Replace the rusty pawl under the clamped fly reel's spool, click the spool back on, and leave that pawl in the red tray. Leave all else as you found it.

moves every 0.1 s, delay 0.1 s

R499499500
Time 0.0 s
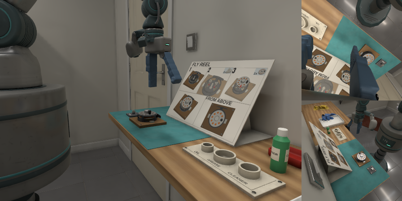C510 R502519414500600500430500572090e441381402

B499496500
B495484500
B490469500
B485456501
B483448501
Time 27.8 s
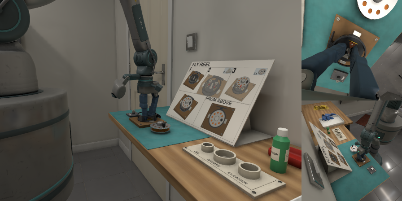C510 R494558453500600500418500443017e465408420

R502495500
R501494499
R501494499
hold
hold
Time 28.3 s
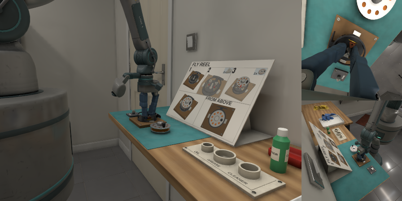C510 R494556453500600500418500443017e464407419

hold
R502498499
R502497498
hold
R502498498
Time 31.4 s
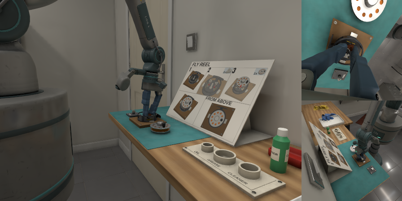C510 R494552452488599493416486448015e465407417

R499485499
R500492499
hold
hold
hold
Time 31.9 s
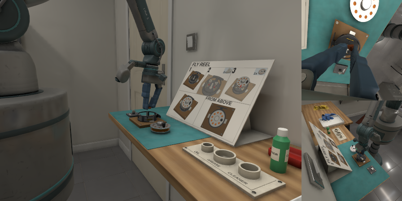C510 R494547452488599493416486448015e464405416

R505497490500502500500
R512495478501505500500
R521491464501508500500
R527489454501510499500
R532487446500512499500
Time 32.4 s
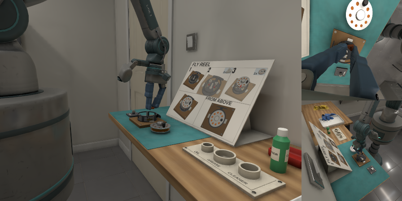C510 R501545442488599494412487454014e468401407

R534487442500513499500
R537487442500513499500
R539488443500513499500
R542489445500513499500
R545490447500514499500
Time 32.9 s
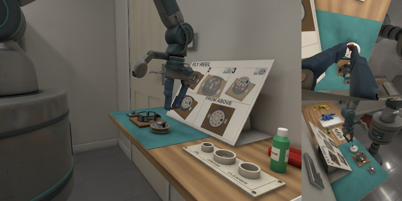C510 R518539416488599499404488473014e475398391

R549492451499514499500
R553495455499514498500
R556497460499514498500
R559498463500514498500
R561500467500513498500
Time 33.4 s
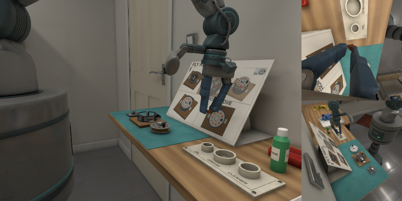C510 R544536391489599502401489498014e485404376

R563502470500513498500
R563503473499513498500
R561503474499513498500
R554506478499511498500
R545509481500509498500
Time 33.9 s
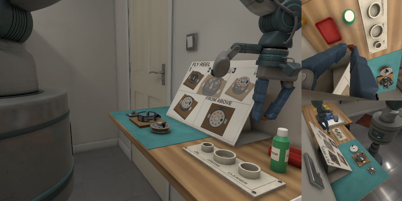C510 R577538376491600504403490521014e501423367

R530516488500507498500
R517521493500504498500
R506519499
R501512500
R500505501
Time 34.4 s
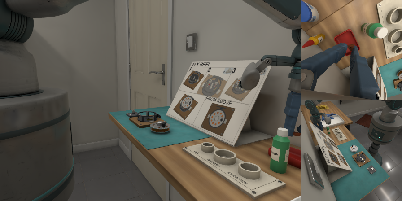C510 R591546370493600505405491531014e509442363

hold
hold
R498498500
R497499500
R496506502
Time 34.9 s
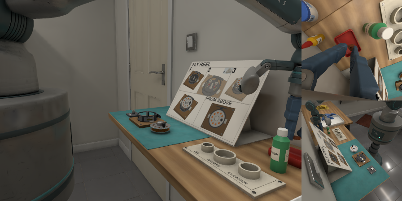C510 R592548370493600505405492531014e509442363

R495515504
R495521504
R496521503
R497517501
R498513500
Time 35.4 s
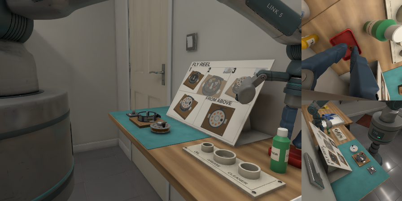C510 R590556371493600505405492531014e510446364

R499508500
R499505500
hold
R498500500
hold
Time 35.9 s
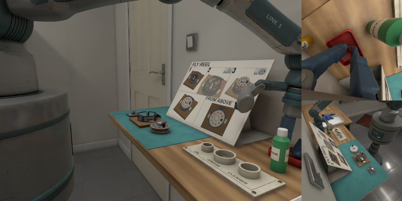C510 R590561371493600505405492531014e511449364

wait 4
R498497501
hold
hold
hold
R498499500500500500505
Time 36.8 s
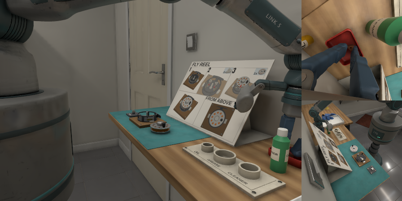C510 R590561371494600505405492531014e511449364

hold
R498498500
hold
hold
hold
R499486500
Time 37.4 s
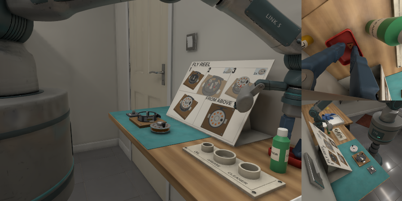C510 R590561371493600505405492531020e511449364

R498473500500500500503
R497460500
R492457502
R476463508500497499500
R457475515500495499500
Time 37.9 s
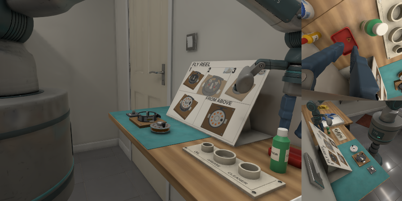C510 R588545372494600505405493531023e508439364

R442486521501493499500
R436493523501492500500
R433497524501491500500
R433498524501491500500
R432498526501491500500
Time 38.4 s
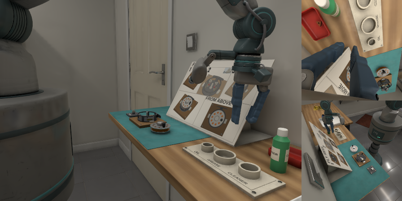C510 R558541383496600506402495517023e493412369

R433498527501492500500
R435498530502492500500
R437498534502491500500
R440499539502490500500
R443500543501490500500
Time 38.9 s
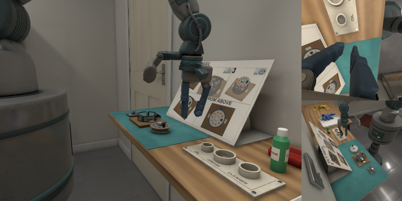C510 R522540400497600507400497500023e475395380

R447501548502491500500
R451501553502491500500
R456501556502491501500
R461502560502491501500
R465503563502491500500
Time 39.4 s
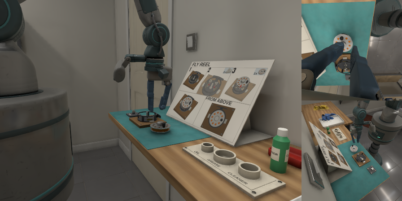C510 R500541423496600508401498486023e465392392

R469503565502491500500
R472503567503491500500
R474503567503491500500
R475503567503492500500
R476503565503492500500
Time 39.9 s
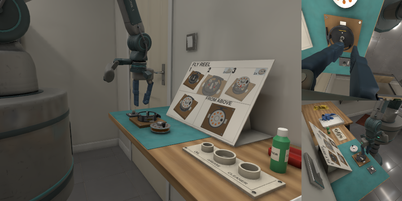C510 R483543460496599510405499469023e455397414

R479503559502492500500
R482503552502493500500
R485505541502495501500
R489507530502497501500
R495509516502498500500
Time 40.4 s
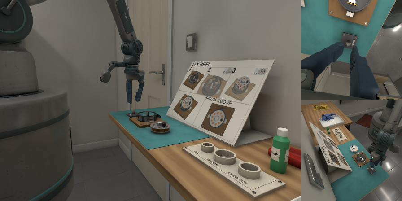C510 R474546484495599511409500459023e449405427

R498509506
R500505501
hold
hold
hold
hold
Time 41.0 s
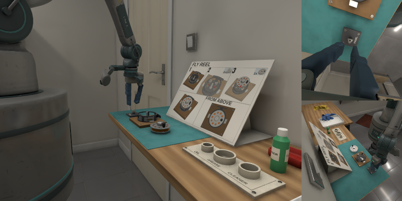C510 R473549486495599512409500458023e450407429

hold
R501499498
R502499497
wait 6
R500506499500501500500
R500513498500502500500
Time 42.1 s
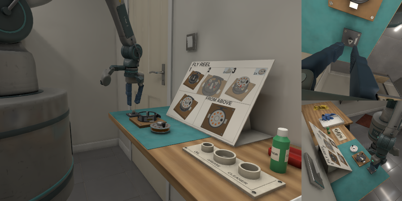C510 R474549485495599512409500458023e450407429

R500516498
R500514498
R500511498
R500508499
R501505499
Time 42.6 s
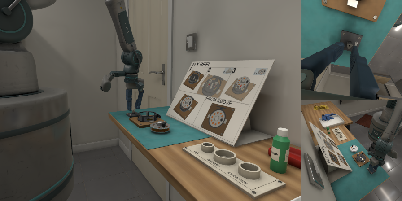C510 R474556485495599512408500460023e452412432

R502503500
hold
hold
hold
R499499498500500500490
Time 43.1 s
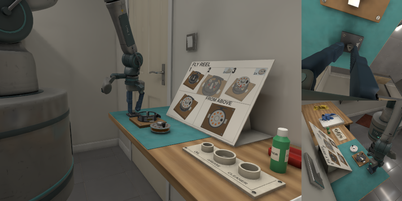C510 R474558485495599512408500460023e453413433

hold
hold
R500498499
R500499499
R500500499500500500497
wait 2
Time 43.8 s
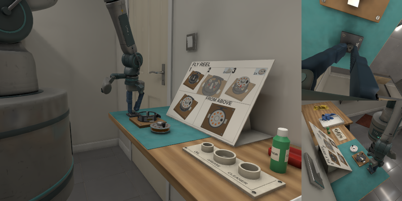C510 R474558485495599512408500460015e453413433

R500496499
R500492499
R500486499
R500481498
R502474494
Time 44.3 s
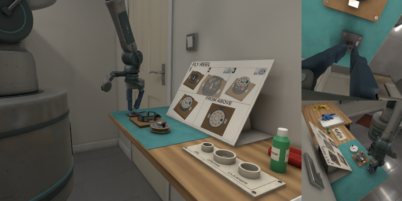C510 R474554485495599512408500460015e451410431

R506471488
R515478473
R524490458
R530498450
R530499450
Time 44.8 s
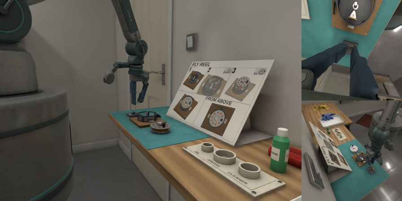C510 R482546473495599512408500460015e453403422

R526499454
R522500460
R516505471
R510510481
R504512491
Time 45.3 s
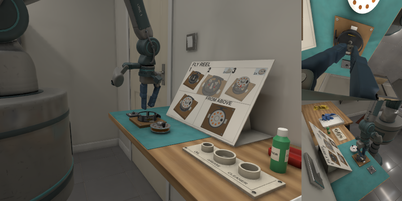C510 R494547453495599512408500460015e462400411

R501510496
R499506499
hold
hold
hold
hold
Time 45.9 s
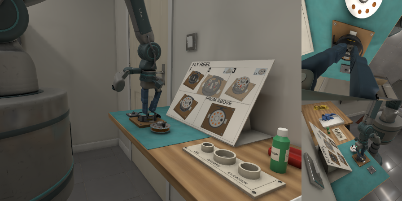C510 R494551452495599512408500460015e465403412

hold
hold
R499499500
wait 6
R500504499
R500509498
R500511498
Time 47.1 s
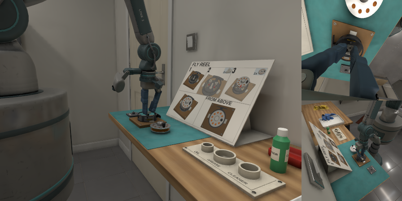C510 R494552452495599512408500460015e465403413

R499509499
R499506499
R499503499501500500500
R500502499
R499502499
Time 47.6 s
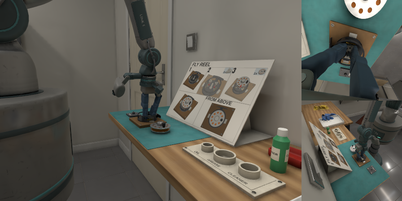C510 R495556451495599512408500460015e468406414

hold
hold
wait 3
R499499500500500500503
hold
R499499499
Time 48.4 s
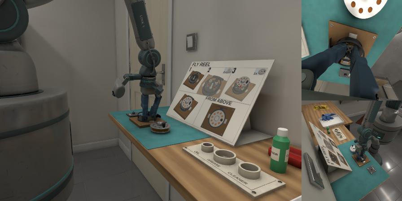C510 R494557452495599512408500460015e468407415

hold
hold
R500497499
R499493499
R499484499
R499477498
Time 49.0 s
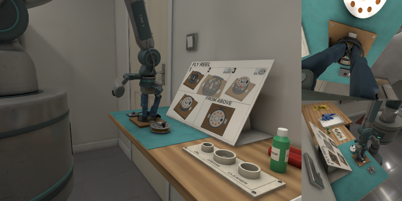C510 R494556451495599512408500460018e467406414

R499477499
R499484499
R499492500
hold
hold
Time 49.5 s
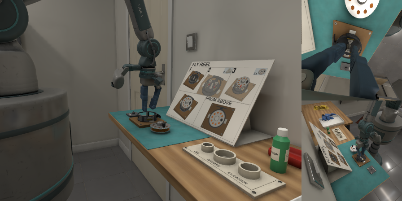C510 R494548451495599512408500460018e464401411

hold
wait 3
R503498490498500501512
R507497480496499501500
R513496467495499502500
R515498459493498502500
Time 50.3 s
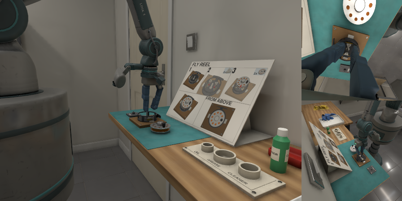C510 R496547446494599509409498459028e465400409

R516501457493498502500
R514503461493498502500
R511504468493499502500
R509504475494499501500
R506504483
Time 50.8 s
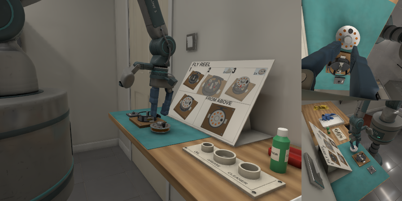C510 R504549427489599498410489457030e471401402

R503502490498499500500
R500500495
hold
hold
R499499500
R499500500
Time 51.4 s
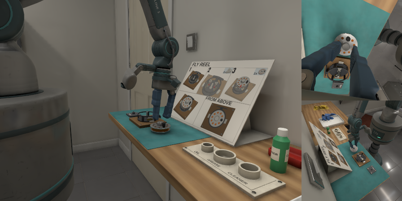C510 R505550424489599495411488457030e473402401

R499506500
R499511500
R500513500
R500512499
R500508499
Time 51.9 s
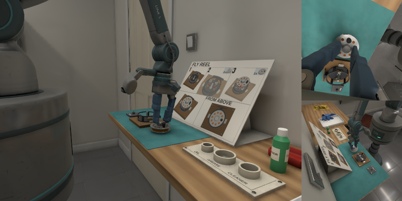C510 R505555424489599495411488457030e475405402

R500505500
hold
hold
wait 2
R500499500500500500490
R500499500500500500490
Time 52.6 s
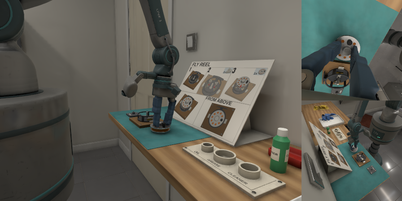C510 R506557424489599495411488457030e477407403

R499499500500500500473
hold
hold
hold
R499494500
R499484500
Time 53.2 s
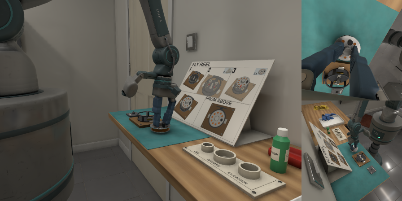C510 R506557424489599495411488457023e477407403

R499474500
R498467500
R495468506
R491473518
R486483530
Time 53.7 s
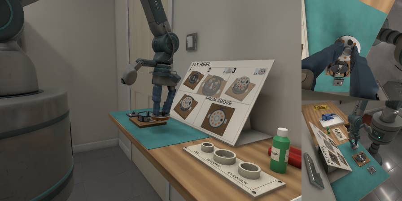C510 R505543426489599495411488457023e469398400

R482492540
R480498543
R480499541
R483499535
R486500528
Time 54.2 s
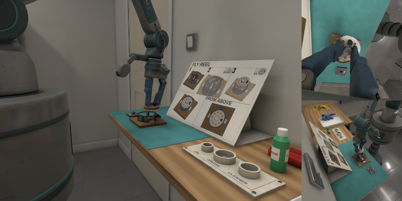C510 R497540444489599494411488457023e463399409

R490503519
R495506509
R498505503
hold
R500499499
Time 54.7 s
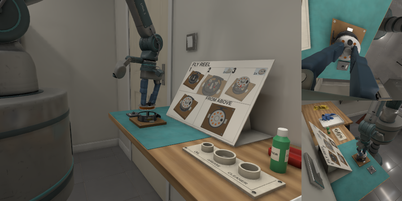C510 R492543453489599495411488457023e461401414

hold
hold
hold
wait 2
R499502499499500501500
R499505498
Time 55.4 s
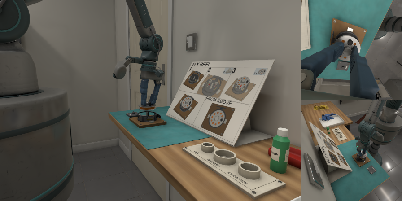C510 R492543453489599495411487457023e462402414

R500507498499500501500
R500506499
R499508499
R499511499
R499510499
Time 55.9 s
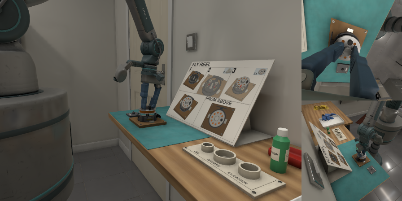C510 R492547452488599494411486457023e463404416

R499508499
R499506499
R499505499
hold
hold
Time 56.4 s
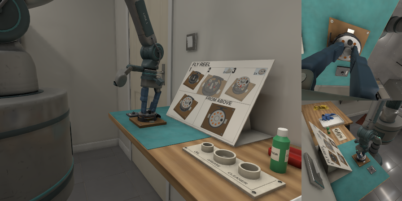C510 R492551452488599494411486457023e465407418

R500503499
R499506499
R499508499
R499510499
hold
R499509499
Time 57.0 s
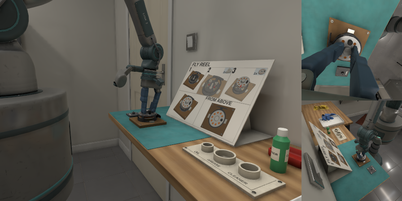C510 R493552452488599494411487457023e465408418

R499506499
R499502499
R499499499
R499497499
hold
hold
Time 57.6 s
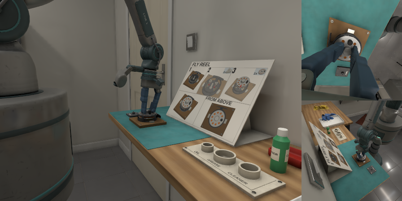C510 R493552452488599494411487457023e465407418

hold
R499499499500500500510
R499499499500500500506
hold
hold
R500498499
